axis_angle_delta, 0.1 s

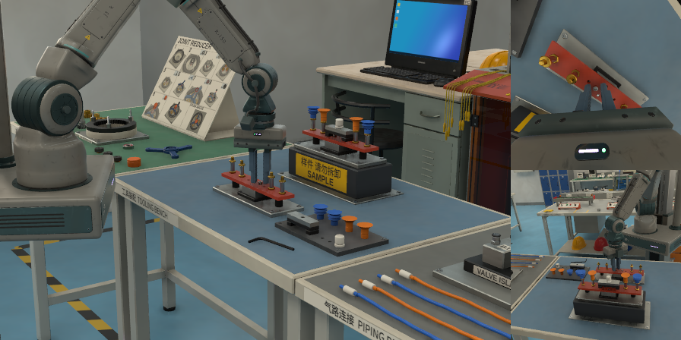R 507 109 59, 0 -1 -100, -95 31 0, 17. Base. Camera 357 -1750 591, 7 96 -27, 100 -8 0

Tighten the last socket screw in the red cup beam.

position: 0.0 0.0 0.0; rotation: 0.00 0.00 1.00 30.5
